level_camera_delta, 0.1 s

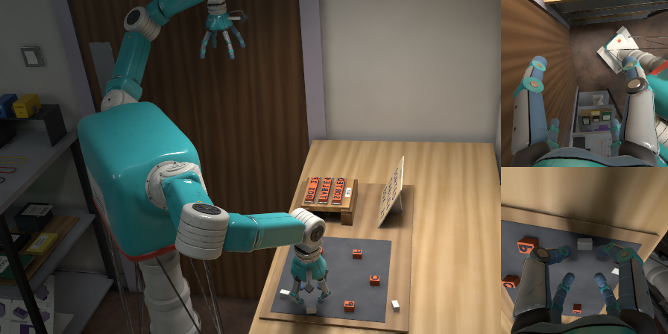R 36 1037 1161, 0 100 9, -66 -6 75, 51, tips 0 -32 123, 32 0 123, 0 32 123, -32 0 123. L -165 673 1961, 0 100 0, 44 0 -90, 126, tips 0 73 123, 73 0 123, 0 -73 123, -73 0 123. Base. Camera 1092, -5 50 87, 99 11 0

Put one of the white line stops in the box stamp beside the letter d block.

R500501498500500500499t500500500i500500500m500500500r500500500 L500500500 B500500500
